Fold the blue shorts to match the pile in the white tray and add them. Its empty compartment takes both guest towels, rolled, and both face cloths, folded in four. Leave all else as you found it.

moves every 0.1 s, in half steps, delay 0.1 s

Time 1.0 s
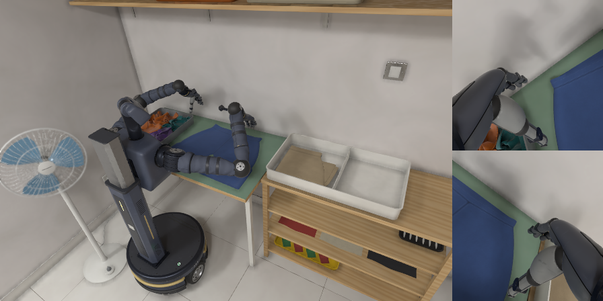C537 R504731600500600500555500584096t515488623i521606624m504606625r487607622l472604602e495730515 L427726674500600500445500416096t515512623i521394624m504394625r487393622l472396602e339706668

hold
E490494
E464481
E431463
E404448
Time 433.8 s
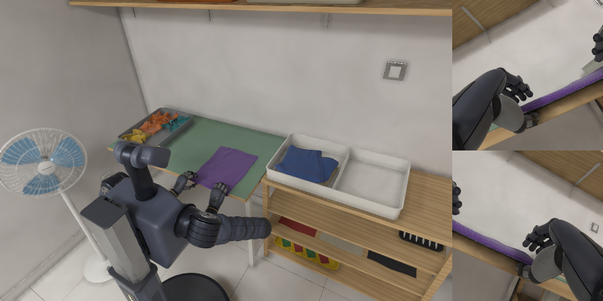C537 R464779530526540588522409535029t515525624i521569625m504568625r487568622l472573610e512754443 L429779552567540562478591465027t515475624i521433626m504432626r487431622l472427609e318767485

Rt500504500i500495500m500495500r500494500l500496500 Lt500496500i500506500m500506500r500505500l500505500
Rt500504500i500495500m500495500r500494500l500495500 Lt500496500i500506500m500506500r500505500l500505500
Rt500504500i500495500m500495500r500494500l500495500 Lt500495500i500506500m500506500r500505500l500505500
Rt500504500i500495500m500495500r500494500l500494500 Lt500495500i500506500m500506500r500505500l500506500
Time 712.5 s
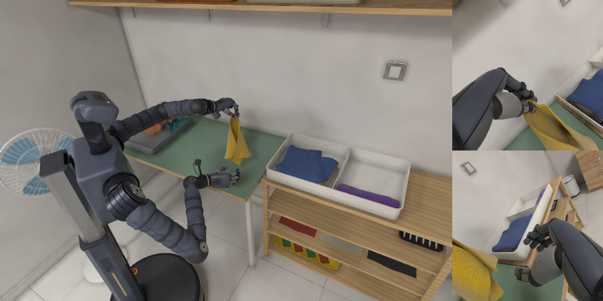C537 R483731514544528585589500454044t515517624i521576625m504576625r487577622l473579609e448739409 L493677551540587530431550447000t514459626i524447626m507446627r490457556l478458550e402677576

hold
hold
hold
hold
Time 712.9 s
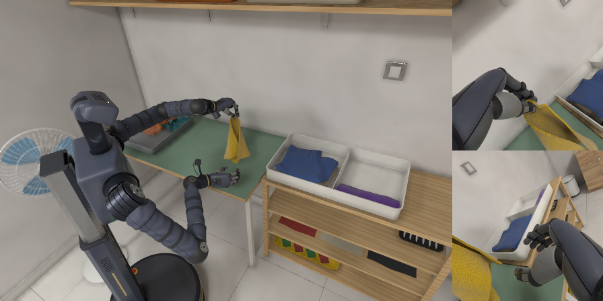C537 R483731514544528585589500454044t515517624i521576625m504576625r487577622l473579609e448739409 L493677551540587530431550447000t514459626i524447626m507446627r490457556l478458550e402677576

hold
hold
hold
hold
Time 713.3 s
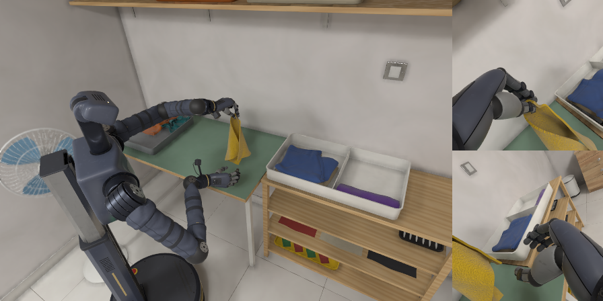C537 R483731514544528585589500454044t515517624i521576625m504576625r487577622l473579609e448739409 L493677551540587530431550447000t514459626i524447626m507446627r490457556l478458550e402677576

hold
hold
hold
hold
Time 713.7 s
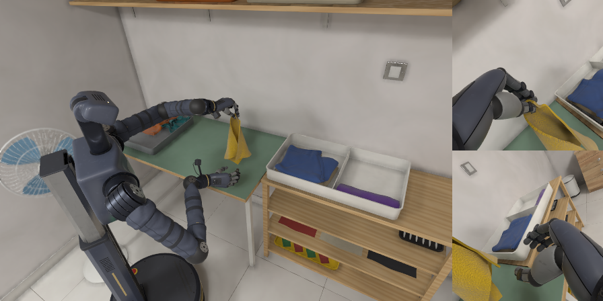C537 R483731514544528585589500454044t515517624i521576625m504576625r487577622l473579609e448739409 L493677551540587530431550447000t514459626i524447626m507446627r490457556l478458550e402677576

hold
hold
hold
hold
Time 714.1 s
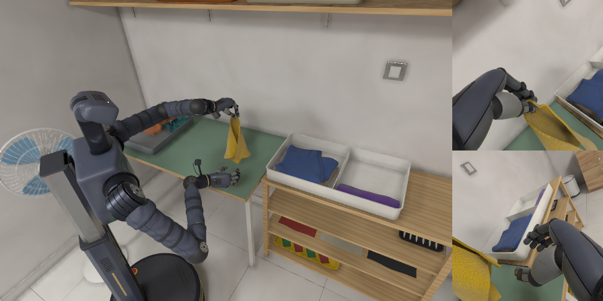C537 R483731514544528585589500454044t515517624i521576625m504576625r487577622l473579609e448739409 L493677551540587530431550447000t514459626i524447626m507446627r490457556l478458550e402677576

hold
hold
hold
hold
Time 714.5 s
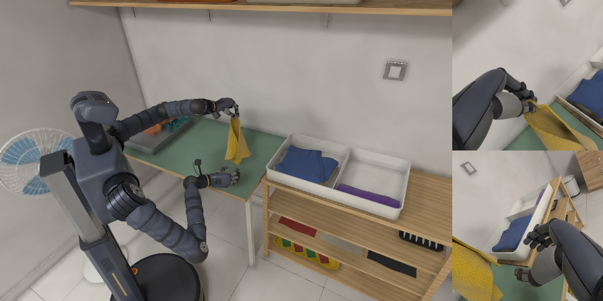C537 R483731514544528585589500454044t515517624i521576625m504576625r487577622l473579609e448739409 L493677551540587530431550447000t514459626i524447626m507446627r490457556l478458550e402677576

hold
hold
hold
hold
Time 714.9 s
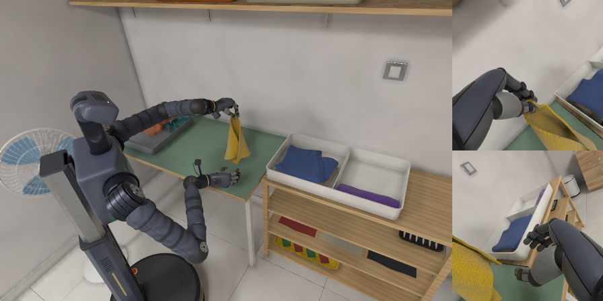C537 R483731514544528585589500454044t515517624i521576625m504576625r487577622l473579609e448739409 L493677551540587530431550447000t514459626i524447626m507446627r490457556l478458550e402677576

hold
hold
hold
hold
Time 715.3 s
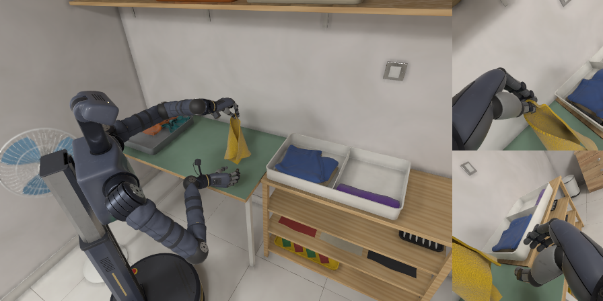C537 R483731514544528585589500454044t515517624i521576625m504576625r487577622l473579609e448739409 L493677551540587530431550447000t514459626i524447626m507446627r490457556l478458550e402677576

hold
hold
hold
hold
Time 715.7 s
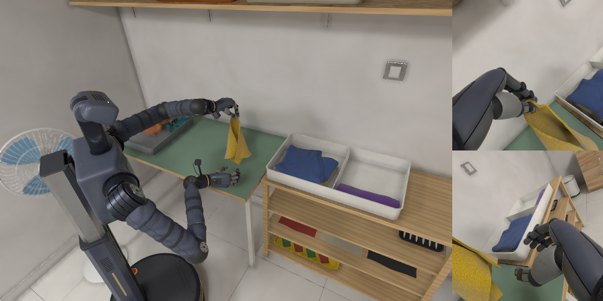C537 R483731514544528585589500454044t515517624i521576625m504576625r487577622l473579609e448739409 L493677551540587530431550447000t514459626i524447626m507446627r490457556l478458550e402677576

hold
hold
hold
hold
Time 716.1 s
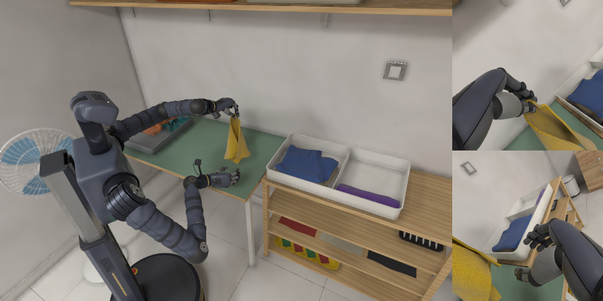C537 R483731514544528585589500454044t515517624i521576625m504576625r487577622l473579609e448739409 L493677551540587530431550447000t514459626i524447626m507446627r490457556l478458550e402677576

hold
hold
hold
hold
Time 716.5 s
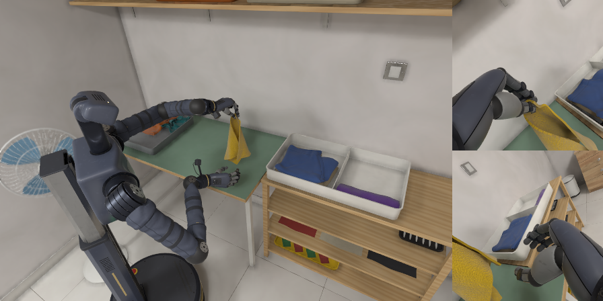C537 R483731514544528585589500454044t515517624i521576625m504576625r487577622l473579609e448739409 L493677551540587530431550447000t514459626i524447626m507446627r490457556l478458550e402677576

hold
hold
hold
hold
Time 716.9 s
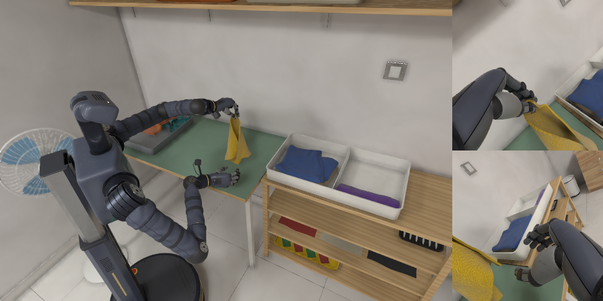C537 R483731514544528585589500454044t515517624i521576625m504576625r487577622l473579609e448739409 L493677551540587530431550447000t514459626i524447626m507446627r490457556l478458550e402677576

hold
hold
hold
hold
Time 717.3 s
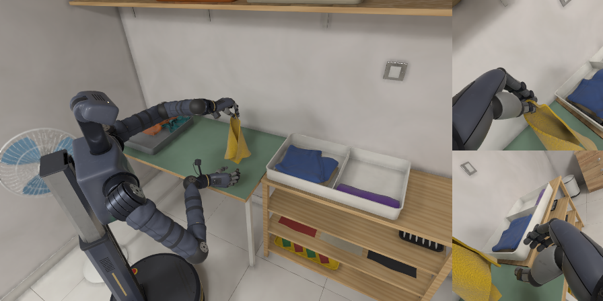C537 R483731514544528585589500454044t515517624i521576625m504576625r487577622l473579609e448739409 L493677551540587530431550447000t514459626i524447626m507446627r490457556l478458550e402677576

hold
R499500502t500501500i500499500r500499500
R500498507500502500500t500509500i500491500m500491500r500491500l500492500
R499496514500504500500t500504500i500498500m500499500r500494500l500494500
R501496523499506502500t501517497i500492499m500496499r500495500l500494500 L500500500
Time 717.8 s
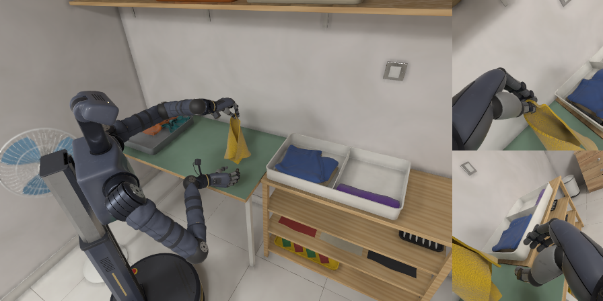C537 R483731515545528585589500454035t515522624i521572625m504572625r487572622l473574609e447739411 L493677551540587530431550447000t514459626i524447626m507446627r490457556l478458550e402677576

R503496527497506500500t500503500i500495500m500495500r500495500l500497500e499498539
R502496528497508500500t500502500i500496500m500496500l500495500e498496540
R502496528499508502500t499499501i500497500m500496500e497498542
R504498528499508502500t500503500m500499500
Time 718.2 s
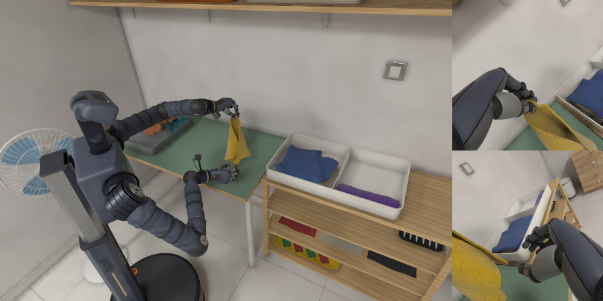C537 R484730521549529582586500449025t515528624i521567625m504568625r487566622l473569609e447739420 L493677551540587530431550447000t514459626i524447626m507446627r490457556l478458550e402676576

R507500525499508502500t501517495i500490498m500496499
R510500524497506500500t500502500i500499500m500499500
R510498524497506500500t501511497i500494498m500496499
R511498523t499491503i500504501m500499501
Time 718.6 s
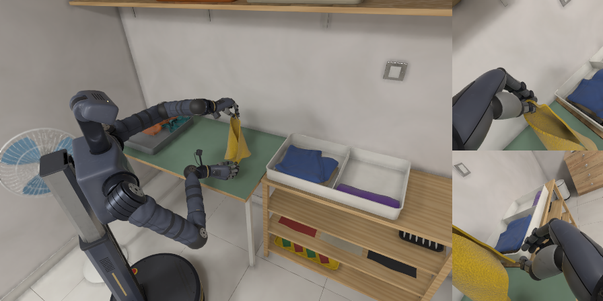C537 R486730527553531579583500445012t515536622i521561624m504565624r487566622l473567609e446738428 L493677551540587530431550447000t514459626i524447626m507446627r490457556l478458550e402676576

R512502521
R515504521m500501501
R515504523
R514504522
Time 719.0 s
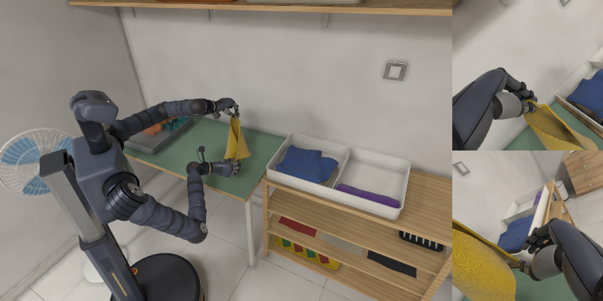C537 R489731531554531578583500444020t515530624i521564625m504565625r487566622l473567609e446737432 L493677551540587530431550447000t514459626i524447626m507446627r490457556l478458550e402676576

R514506522e505490516
R514506522e507490517
R515506521e504492518
R513506517
